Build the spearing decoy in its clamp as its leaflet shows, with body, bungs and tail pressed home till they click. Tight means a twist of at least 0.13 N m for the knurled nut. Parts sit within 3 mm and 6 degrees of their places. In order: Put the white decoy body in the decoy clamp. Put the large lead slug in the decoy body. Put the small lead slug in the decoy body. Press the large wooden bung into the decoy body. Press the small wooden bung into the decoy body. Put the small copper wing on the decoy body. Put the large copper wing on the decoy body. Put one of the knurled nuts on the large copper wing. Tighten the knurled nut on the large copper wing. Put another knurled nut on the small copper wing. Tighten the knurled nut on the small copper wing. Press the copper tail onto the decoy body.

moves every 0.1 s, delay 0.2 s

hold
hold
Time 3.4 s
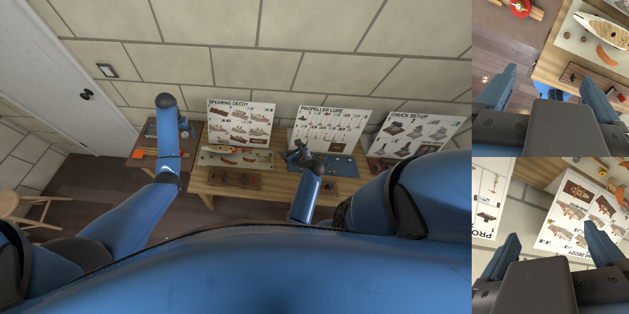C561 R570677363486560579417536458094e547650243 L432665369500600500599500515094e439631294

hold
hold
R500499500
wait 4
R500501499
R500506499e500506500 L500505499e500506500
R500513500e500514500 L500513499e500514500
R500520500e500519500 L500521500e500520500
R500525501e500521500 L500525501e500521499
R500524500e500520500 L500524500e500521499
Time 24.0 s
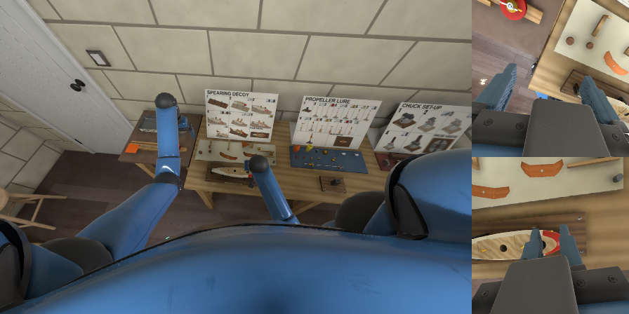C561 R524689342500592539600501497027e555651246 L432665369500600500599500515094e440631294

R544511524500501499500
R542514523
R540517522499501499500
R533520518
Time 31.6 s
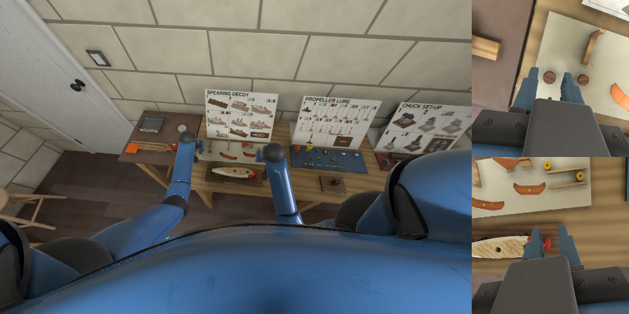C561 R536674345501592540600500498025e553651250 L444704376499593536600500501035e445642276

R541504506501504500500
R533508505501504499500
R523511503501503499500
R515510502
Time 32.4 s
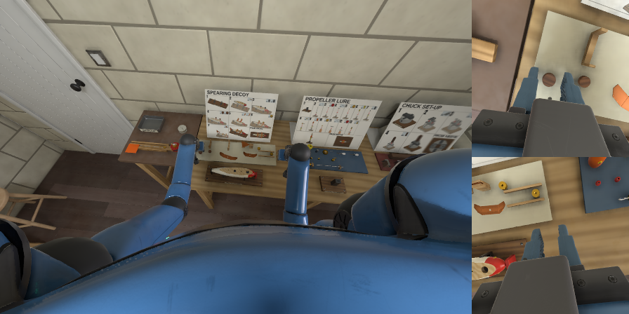C561 R561678349504591542600500491025e551651249 L444706377500593538600500501035e445643275

L500503501
L500507502
R500500500500501500500 L500508501
L500506500501500500465
L500503500
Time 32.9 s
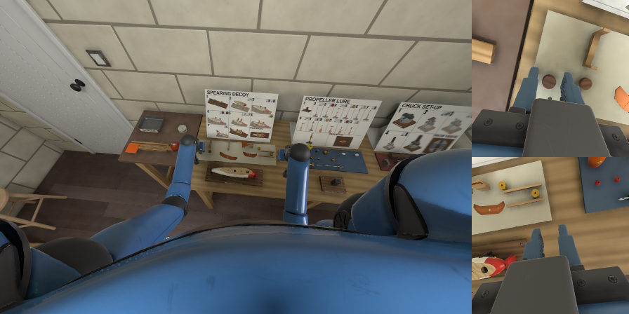C561 R561678348504591542600500491025e551651249 L444708377500593538600500501035e445643276

L500502500
hold
R500499500
hold
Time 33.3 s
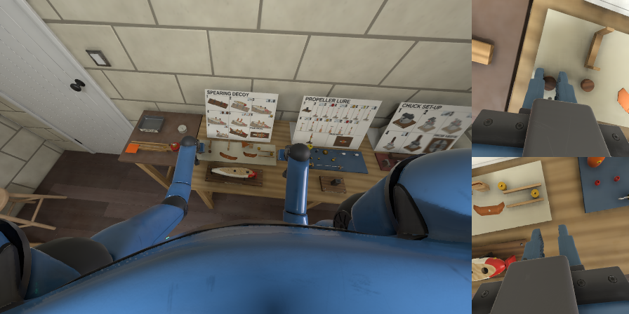C561 R561678349504591542599500490025e551651249 L444709377500592539600500501020e445643276

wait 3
L500494500
L501487499
L507477496500501500500
L515469492500502500500
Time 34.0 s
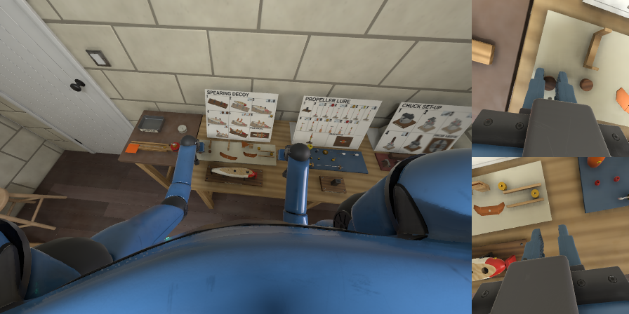C561 R561678349504591542599500490025e551651249 L444707377500592539600500501019e445643275

L525468486499503500500
L534471481499504500500
L540478478500504500500
L544486476500503500500
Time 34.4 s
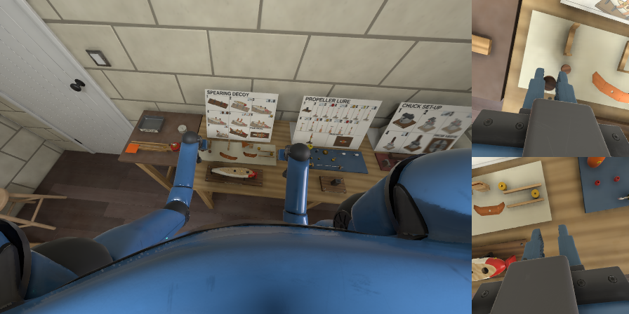C561 R561678349504591542599500490025e551651249 L453694373501592538600500497019e446644271

L545492475499503500500
L545495475499503500500
L546496476500503500500
L546496475500503500500
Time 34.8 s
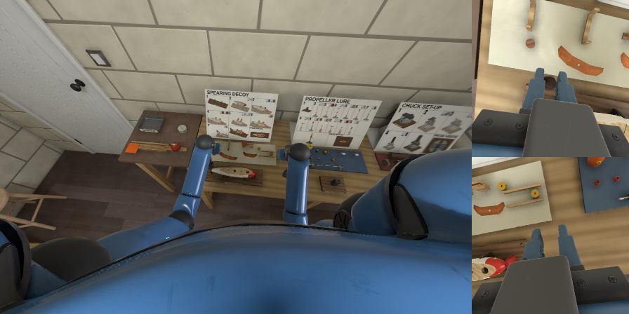C561 R561678349504591542599500490025e551651249 L469689363503592538600500493019e451647264

L546495475500504499500
L545496475500504499500
L546499475500503500500
L545501476500503500500
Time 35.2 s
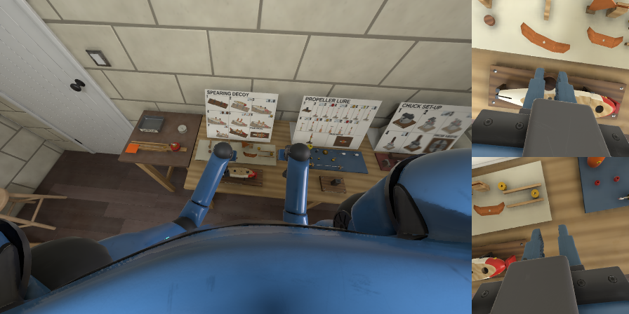C561 R561678349504591542599500490025e551651249 L492687351505592538599500487019e455648259

L539505479500503499500
L532509482500503499500
L523510487
L515509492
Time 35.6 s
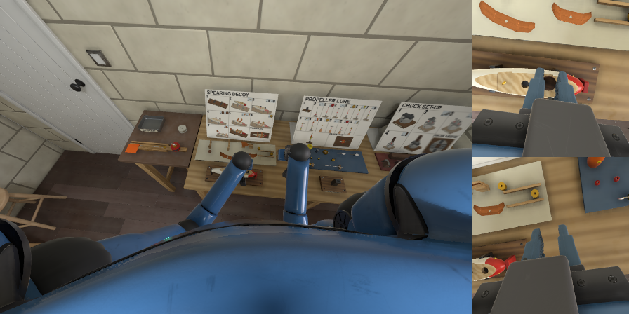C561 R561678349504591542599500490025e551651249 L509687342506592538599500484019e459648256

L507507496499501500500
L502505499
hold
hold
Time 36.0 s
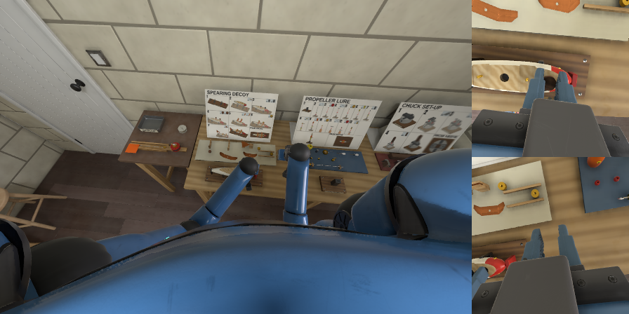C561 R561678349504591542599500490025e551651249 L517692338507592538598500481019e461648256

hold
L499500500
L499502500
L500504500
L500505500
L500504500
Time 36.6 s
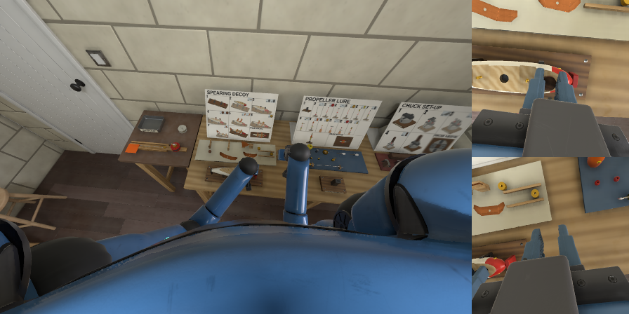C561 R561678349504591542599500490025e551651249 L516693338507592538598500481019e461648256

hold
L500503500500500500500
hold
hold
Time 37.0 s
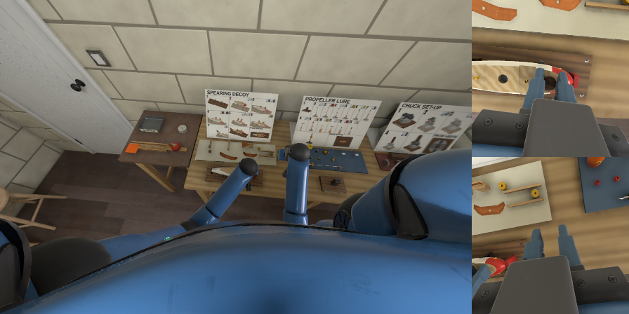C561 R561678349504591542599500490025e551651249 L516694338507592538598500481019e461648256

L500503500
L500506500
L500511500
L500515500
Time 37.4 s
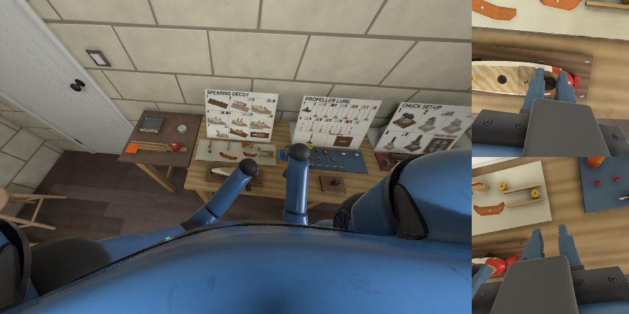C561 R561678349504591542599500490025e551651249 L516694338507592538598500481019e460648256

hold
L500513500
hold
hold
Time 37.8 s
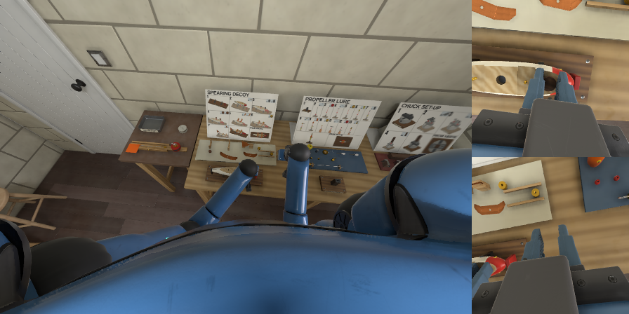C561 R561678349504591542599500490025e551651250 L517695339508592539598500481020e461648256

L500505500500500500500
L500499500
L500498500
hold
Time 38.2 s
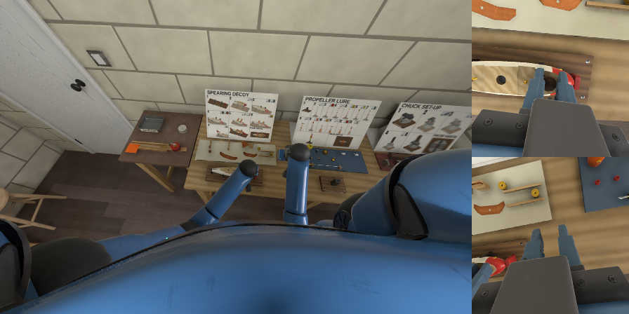C561 R561678349504591542599500490025e551651249 L517695338508592539598500481020e460648255

L500497500
hold
L500498500500500500510
hold
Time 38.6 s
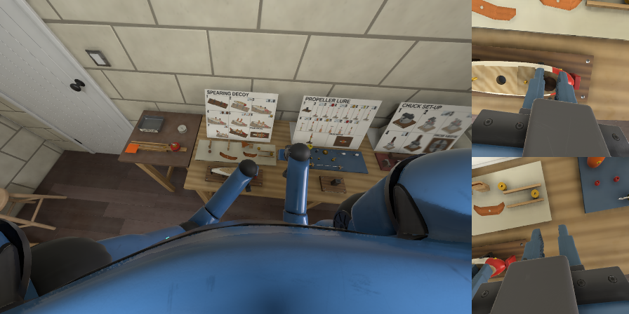C561 R561678348504591542599500490025e551651249 L516695338507592539598500481020e460648255

L500499500
hold
hold
L500501499
hold
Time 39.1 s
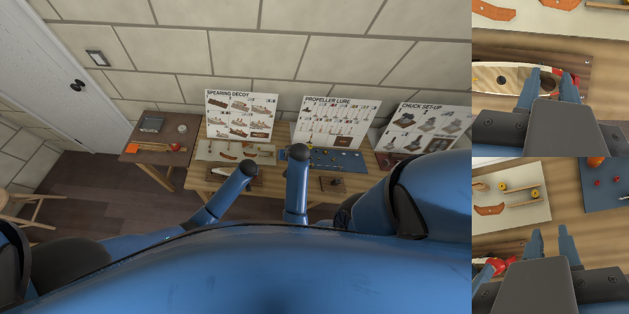C561 R561678349504591542599500490025e551651249 L516695338508592539598500481030e460648255

hold
hold
L500493500
L498485501500500500503
L488482508500498500500
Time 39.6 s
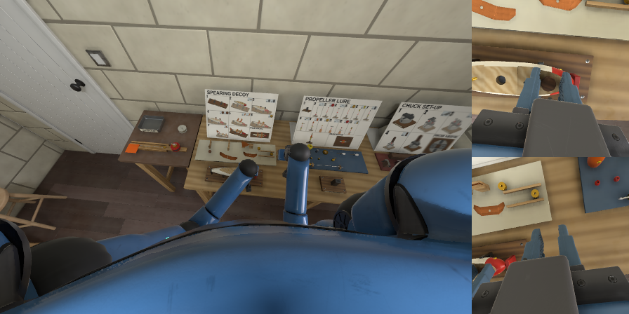C561 R561678348504591542599500490025e551651249 L516695338507592539598500481030e460648255

L477483516500495500500
L468490523499494500500
L461497527499494500503
L459503529500493500500
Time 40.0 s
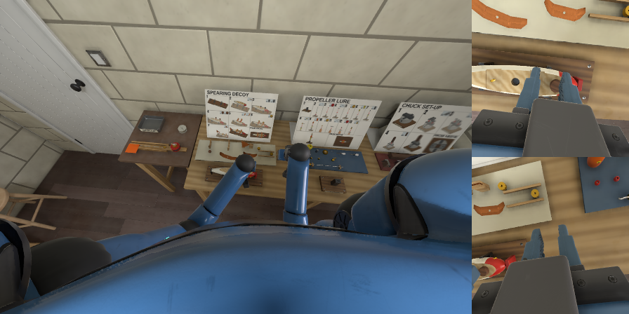C561 R561678349504591542599500490025e551651249 L511688342506592539599500485030e459648256

L459506529500493500500
L459507529500494500500
L459507528500494501500
L459507528500493501500
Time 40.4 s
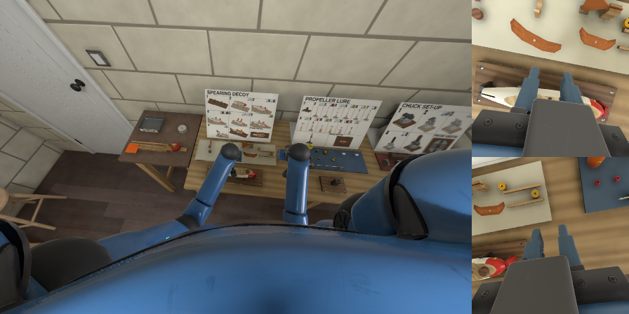C561 R561678348504591542599500490025e551651249 L494689354503592538600499495033e457647261

L460509529500493500500
L460513528500493500500
L462517526500493501500
L469520522501494501500
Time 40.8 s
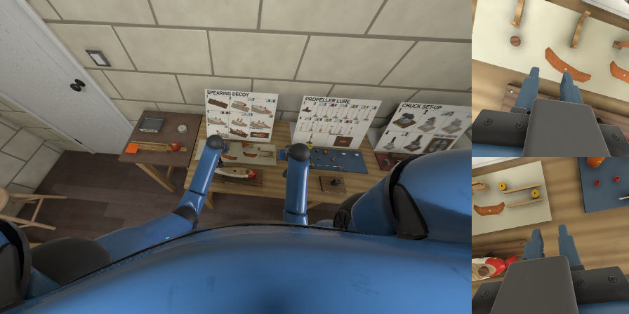C561 R561678349504591542599500490025e551651249 L475693367499593538600499504033e454645268

L477521517501495500500
L485519510500496500500
L491514506
L496508502501499500500
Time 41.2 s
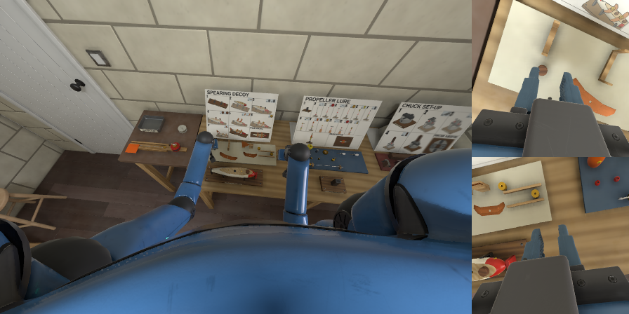C561 R561678348504591542599500490025e551651249 L461701377495593538599500514033e451642276

hold
L500499500
hold
hold
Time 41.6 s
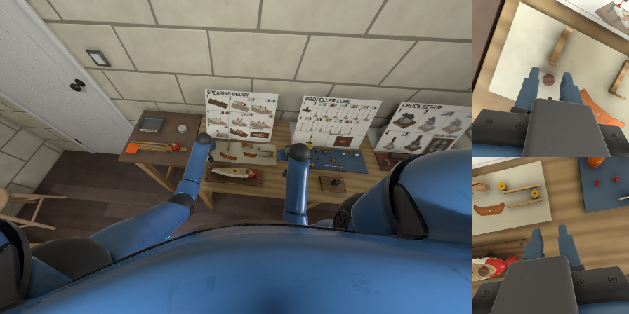C561 R561678348504591542599500490025e551651249 L459706378494592538599500516033e451641277

hold
L500504500
L500508500
L500508500
L500506500500500500467
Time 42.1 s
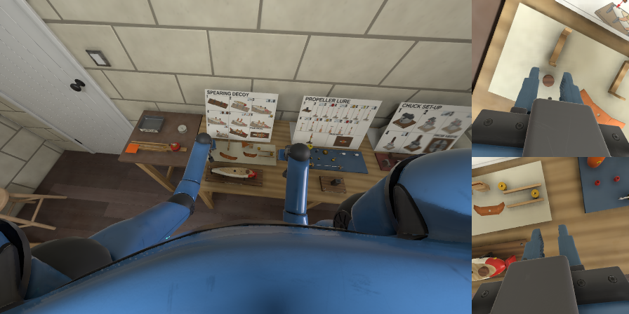C561 R561678349504591542599500490025e551651249 L459706379494592538599500516033e451641278

L500504500
hold
hold
hold
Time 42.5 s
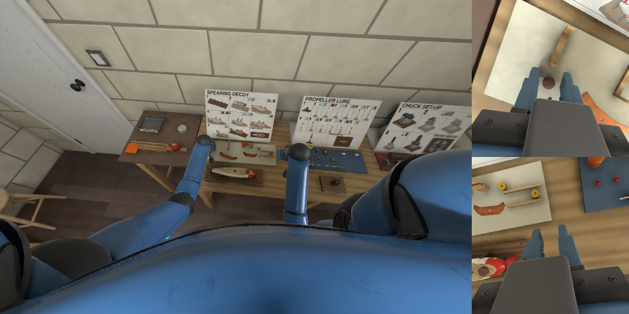C561 R561678349504591542599500490025e551651249 L459709379494592538599500516033e451641278

hold
hold
L500500500
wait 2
L500490500
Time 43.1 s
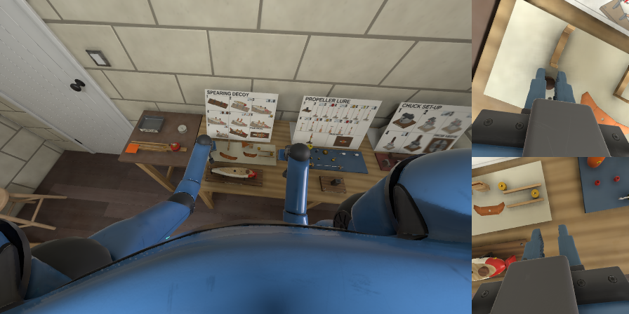C561 R561678349504591542599500490025e551651249 L459709379494592538599500516016e451641278

L501479499
L505472494499501500500
L511469489500503500500
L519470481500505500500
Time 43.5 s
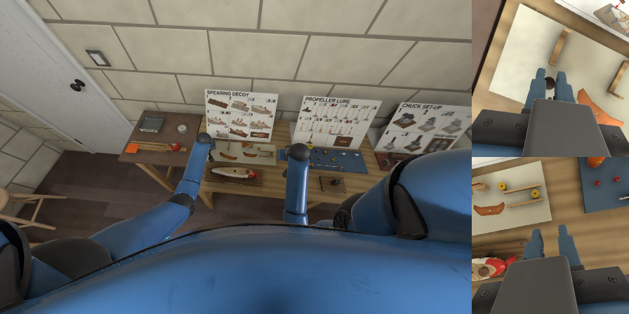C561 R561678348504591542599500490025e551651249 L459703378494592538599500516016e451641277

L527473474499505500500
L532481469499505501500
L534488467500505500500
L535493466500505500500
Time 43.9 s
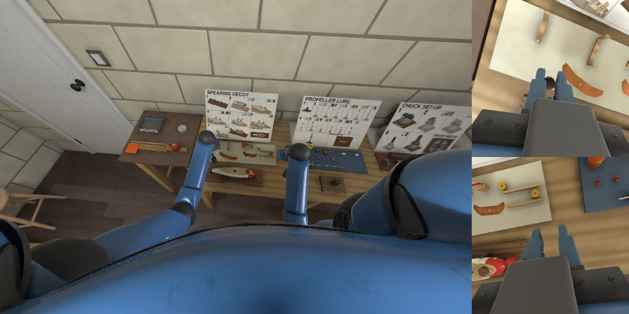C561 R561678349504591542599500490025e551651249 L468690369497592538600500509016e452644271

L535495465500505500500
L536497465500505500500
L535499466499504499500
L530503470499504499500
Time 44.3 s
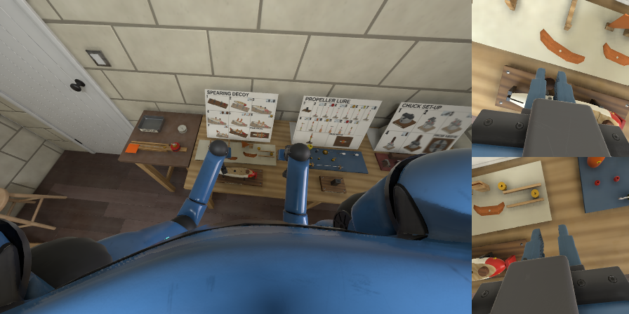C561 R561678349504591542599500490025e551651249 L484687354499592539600500501016e454648260

L525506475500504500500
R500500500 L518509483500503500500
L512510489
L506508494
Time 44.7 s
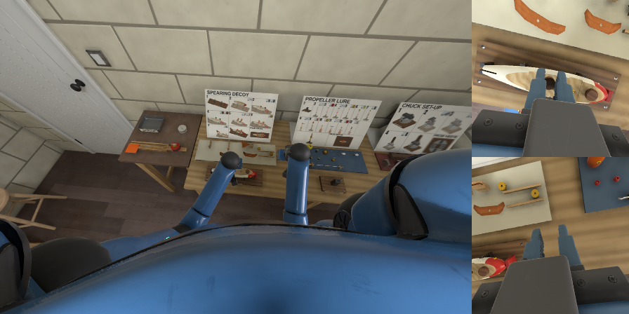C561 R561678349504591542599500490025e551651249 L497689342502592539600500496016e454649253

L502505498
hold
L499501500
L499500500500501500500
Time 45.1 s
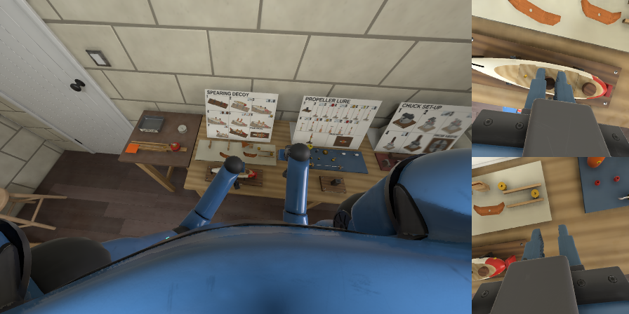C561 R561678349504591542599500490025e551651249 L499692339502592538600500495016e454650251

hold
hold
L500501501
L500502501
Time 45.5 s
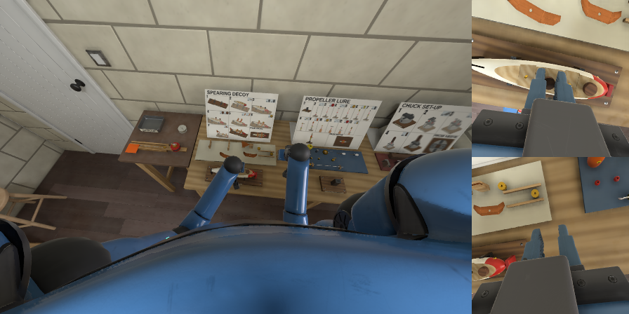C561 R561678349504591542599500490025e551651249 L499692339503592538600500494016e454650251

L500503500
L500505500
L500504500
hold
